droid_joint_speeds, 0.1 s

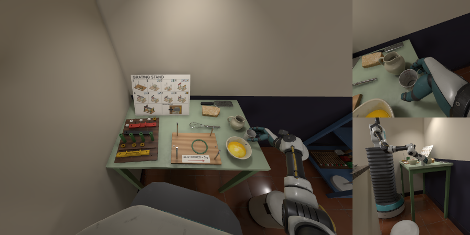R joints 24 30 66 71 -53 9, 583 -342 912, 19 74 -64, 96 -28 -5, 77, tips 15 1 124, 21 92 126, 4 93 126, -13 93 122, -28 95 107. Torso joints 449. Base. Head 14 49. Camera 68 14 1549, 64 17 -75, 25 -97 0

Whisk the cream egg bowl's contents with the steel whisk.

[0.00, 0.00, 0.00, 0.00, 0.00, 0.00, 0.20, 0.000, 0.000, 0.000, 0.000, 0.000, 0.000, 0.000, 0.000, 0.000, 0.000, 0.000, 0.000, 0.000, 0.000, 0.000, 0.000, 0.000, 0.000, 0.00, 0.00, 0.00]
